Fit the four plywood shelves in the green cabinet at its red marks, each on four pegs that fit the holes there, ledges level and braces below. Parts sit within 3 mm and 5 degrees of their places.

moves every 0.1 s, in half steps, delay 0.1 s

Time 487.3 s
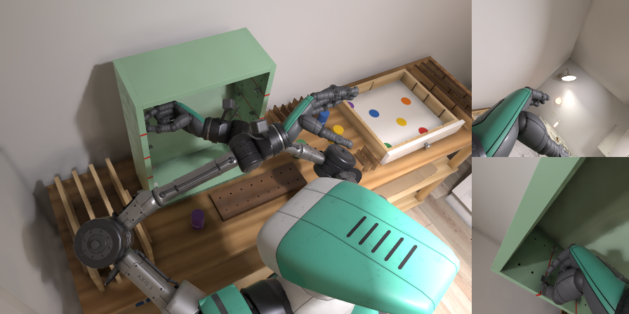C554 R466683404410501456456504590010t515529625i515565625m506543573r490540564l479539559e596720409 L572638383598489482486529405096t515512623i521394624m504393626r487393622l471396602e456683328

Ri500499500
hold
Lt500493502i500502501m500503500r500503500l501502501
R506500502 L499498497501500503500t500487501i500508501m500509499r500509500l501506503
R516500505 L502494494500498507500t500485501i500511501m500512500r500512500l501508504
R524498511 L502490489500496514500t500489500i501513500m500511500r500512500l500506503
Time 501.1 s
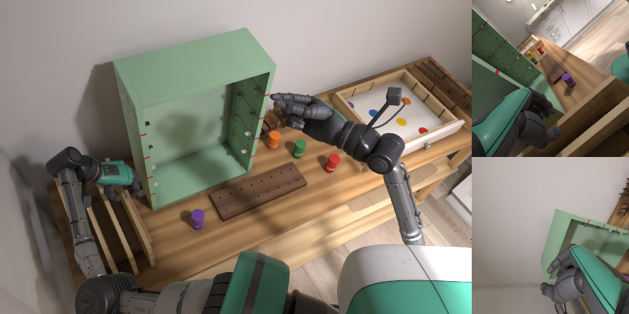C554 R535633383402479503493546588010t516529625i515564625m506543574r490540566l478539559e626692316 L448737382501600499408501460025t515473624i521433625m504433625r487433622l472430609e460694303

hold
L501514498499500502500
L501528496
L501542496499500502500
L501548498
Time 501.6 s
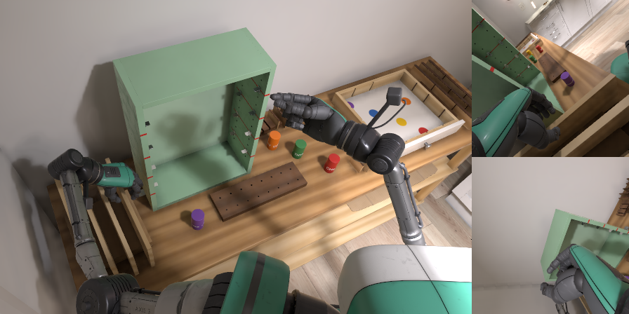C554 R535633383402479503493546588010t516529625i515564625m506543574r490540566l478539559e626692316 L448740382500600499408500460025t515473624i521433625m504433625r487433622l472430609e461695302

L500546500
L500538500
L502526501
L500516500
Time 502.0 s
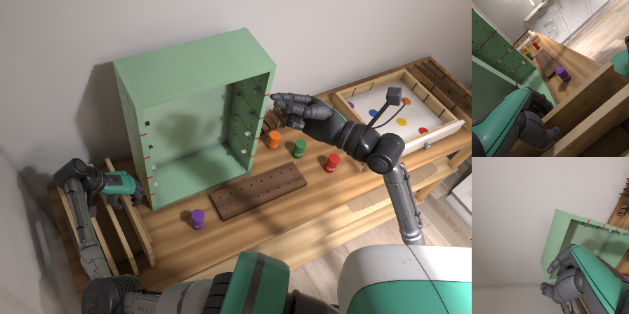C554 R535633383402479503493546588010t516529625i515564625m506543574r490540566l478539559e626692316 L448749381500600499408499460025t515473624i521433625m504433625r487433622l472430609e463697303

hold
hold
hold
Lt500496500i500504500m500505500r500505500l500505500
hold
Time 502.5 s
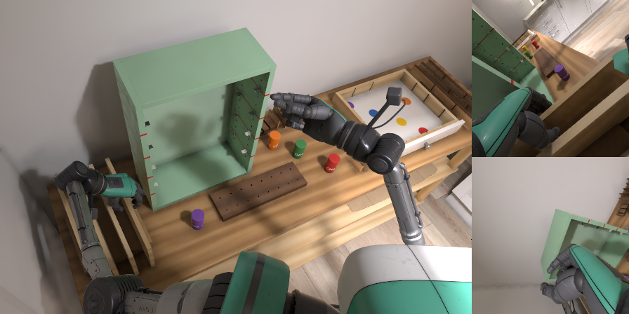C554 R535633383402479503493546588010t516529625i515564625m506543574r490540566l478539559e626692316 L448752381500600499408499460025t515473624i521433625m504433625r487433622l472430609e463697303

Lt500496500i500505500m500505500r500505500l500505500
Lt500496500i500505500m500505500r500505500l500505500
Li500505500m500505500r500505500l500505500
Lt500497500i500505500m500505500r500505500l500505500
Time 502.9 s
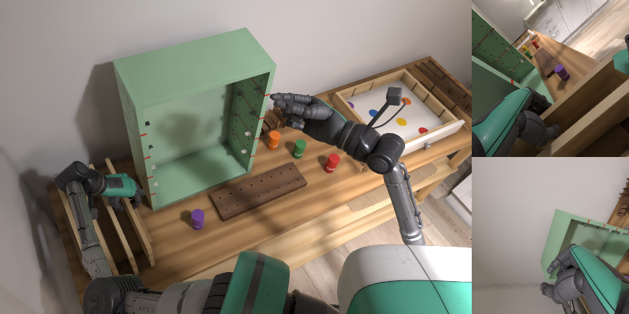C554 R535633383402479503493546588010t516529625i515564625m506543574r490540566l478539559e626692316 L448752381500600499408499460015t515469624i521438625m504439625r487439622l472437609e463697303

Lt500496500i500505500m500505500r500506500l500505500
Lt500501500i500500499m500505500r500506500l500505500
Lt500499500i500502500m500501500r500505500l501505500
Lt501491497i500505498m500501499
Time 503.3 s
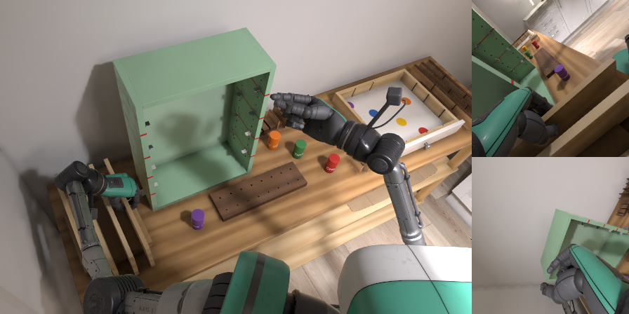C554 R535633383402479503493546588010t516529625i515564625m506543574r490540566l478539559e626692316 L448751381500600499408499460009t515468625i521442626m504444626r487446622l472443609e463697303

Lt501481494i499510497m500502498r501503499
Lt502477491i499511495m501505497r501503498l500501500
Lt502479492i499511496r501504498
Li499512496l500501500
L500496500
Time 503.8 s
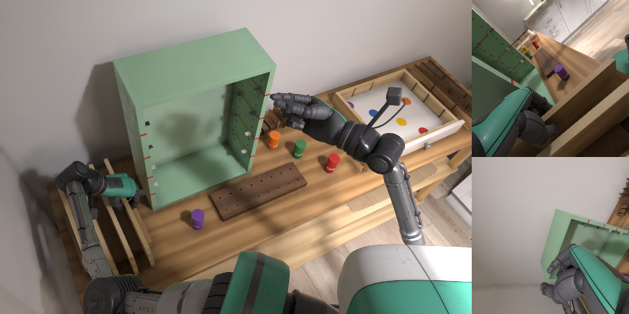C554 R535633383402479503493546588010t516529625i515564625m506543574r490540566l478539559e626692316 L448752381500600499408499460007t516465624i521443625m504444625r488447622l473447609e463697303

L500488500
L500476500i500512495
L500462500
L501450498
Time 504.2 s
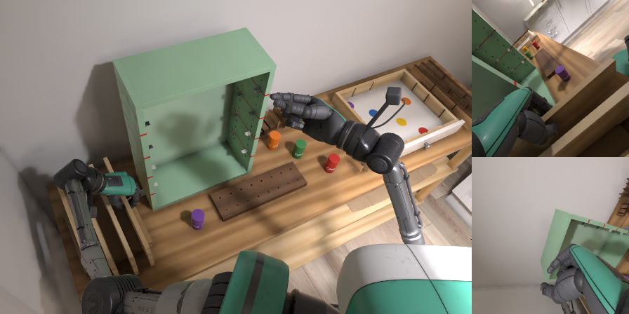C554 R535633383402479503493546588010t516529625i515564625m506543574r490540566l478539559e626692316 L448749381500600499408499460007t516466624i521443626m505444625r488447622l473447609e463697303

L503446499
L500458500
L500478500
hold
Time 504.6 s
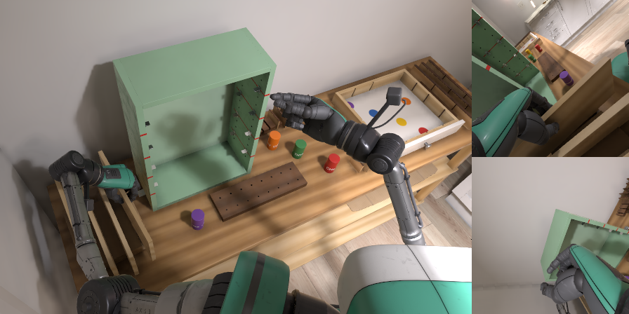C554 R535633383402479503493546588010t516529625i515564625m506543574r490540566l478539559e626692316 L448740381500600499409499460006t516465624i521443626m505445625r488448622l473447609e461695302

hold
hold
L501486498500502500500
L499472497
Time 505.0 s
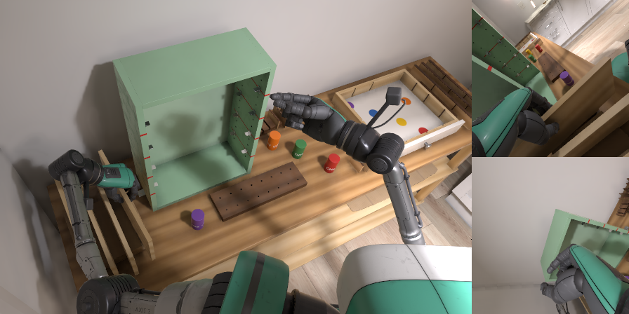C554 R535633383402479503493546588010t516529625i515564625m506543574r490540566l478539559e626692316 L448740381500600499408499460006t516465624i521443626m505445625r488448622l473447609e461695302

L497456498501500498500t500480493i499513495
L494446498503496495500
L492454497510492488500
L497474493518486483500
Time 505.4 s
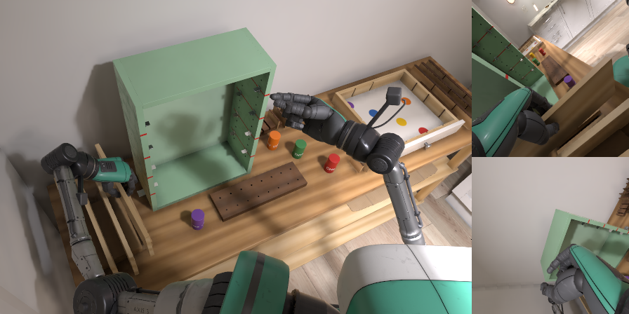C554 R535633383402479503493546588010t516529625i515564625m506543574r490540566l478539559e626692316 L447730381503600501409503459007t516465624i522443626m505445625r488448622l473447609e460694302

L514496476524482482500
L531510453527482484500
L550518432524486492500
L563520419516490501500
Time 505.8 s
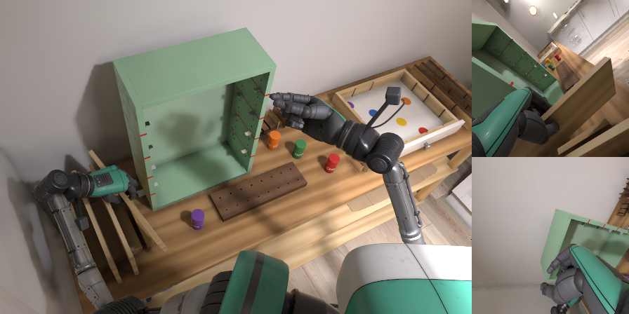C554 R535633384402479503493546588010t516529625i515564625m506543574r490540566l478539559e626692316 L452731375514597520416522450007t516465624i522443626m505445625r488448622l473447609e466703292

L569518414507496507500
L571516415498502511500
L573520419491508513500
L574524424486512514500e530484412
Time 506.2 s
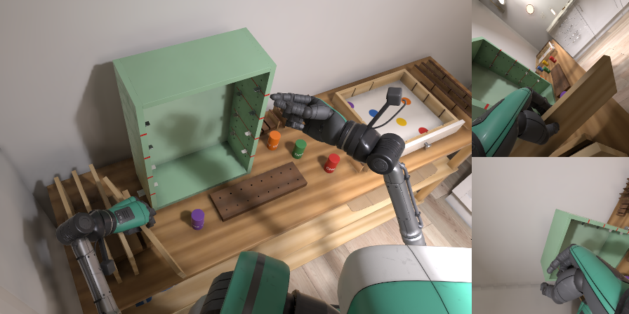C554 R535633383402479503493546588010t516529625i515564625m506543574r490540566l478539559e626692316 L466735357507597524416518449007t516465624i522443626m505445625r488448622l473447609e481712271

L581526436483516515500e504464418
L586528454483522515500e480454436
L579520485489528517500e467466478
L568510516494530520500t499480492m500504498
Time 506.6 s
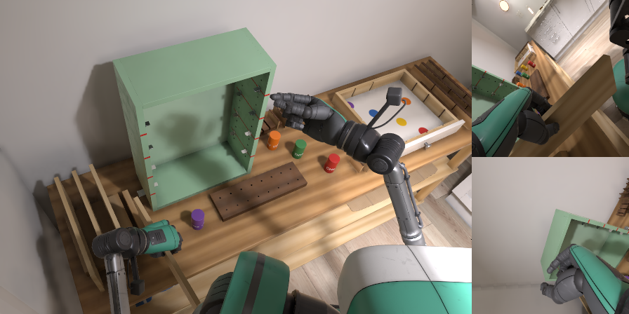C554 R535633383402479503493546588010t516529625i515564625m506543574r490540566l478539559e626692316 L483741344497599513409502460007t516465624i522443626m505445625r488448622l473447609e484705254

L548494546499528523500
L532482564503524528500
L519476570505520532500
L510472569507516533500
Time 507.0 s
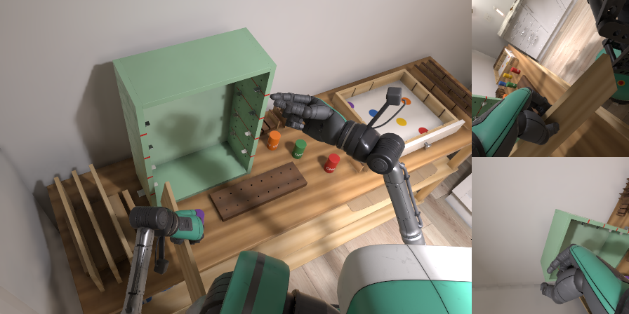C554 R535633383402479504493546588010t516529625i515564625m506543574r490540566l478539559e626692316 L492740355480597514404483478006t516465624i522443626m504445625r488448622l473447609e474704263

L509472563508512534500
L510476557510512533500
L514482552510514533500
L516488544508516534500
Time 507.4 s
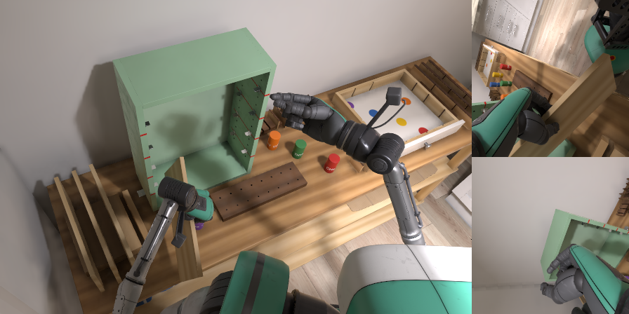C554 R535633383402479504493546588010t516529625i515564625m506543574r490540566l478539559e626692316 L493735369458588523409460487006t516465624i522443626m504445625r488448622l473447609e465701281

L519494537508516534500e482480560
L522500529508516534500e488484554
L524504521507518533500
L528506516508518532500
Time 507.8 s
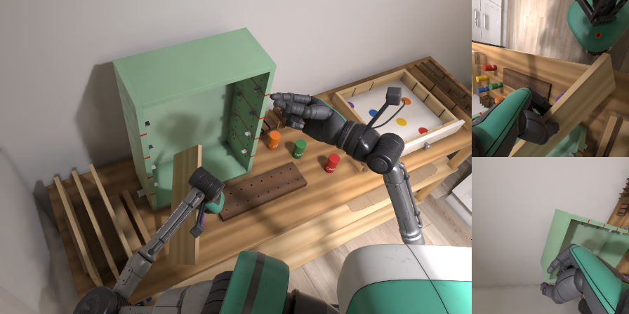C554 R535633383402479504493546588010t516529625i515564625m506543574r490540566l478539559e626692316 L496734377440573534422438494007t516465624i522443626m504445625r488448622l473447609e460696294

L528508512508518532500
L532508507508520532500
L533510500506522530500
L535510497506522530500
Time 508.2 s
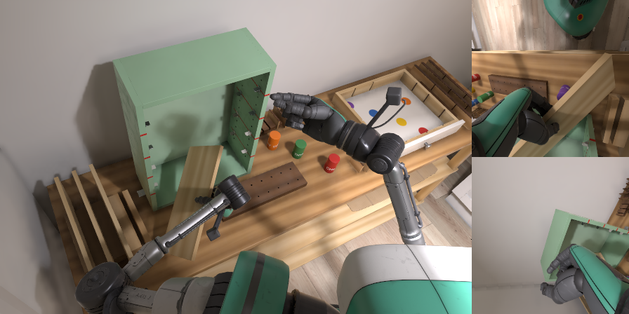C554 R535633383402479504493546588010t516529625i515564625m506543574r490540566l478539559e626692317 L502736380430555547439421501007t516465624i522443626m504445625r488448622l473447609e460693305

L535510494507522529500
L536510493508524527500
L537510488508526527500
L535508487507526529500t498480492m500504499e524524504
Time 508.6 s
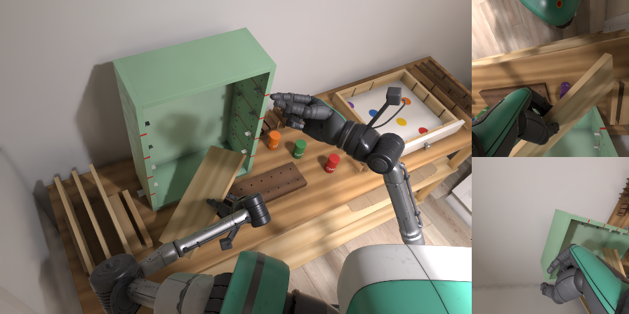C554 R535633383402479503493546588010t516529625i515564625m506543574r490540566l478539559e626692317 L509738380430536562458409506007t516465624i522443626m504445625r488448622l473447609e464696311

L533506486507526529500e526528498
L532504488506526528500e522522500
L531502489506526528500
L527500489506524528500
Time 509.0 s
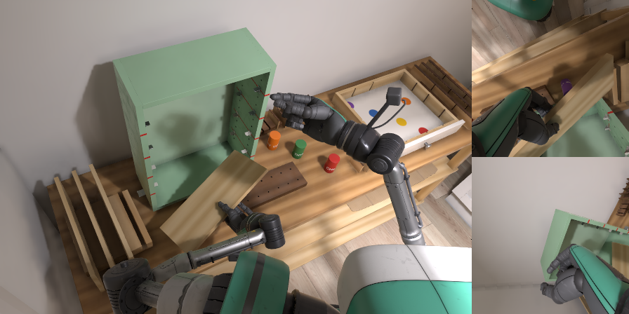C554 R535633383402479503493546588010t516529625i515564625m506543574r490540566l478539559e626692317 L517739378438519576479402508007t516466624i522443626m504445625r488448622l473447609e469701311

L523500491505522529500
L518498495503520528500
L509496501501516527500
L502496508501512524500
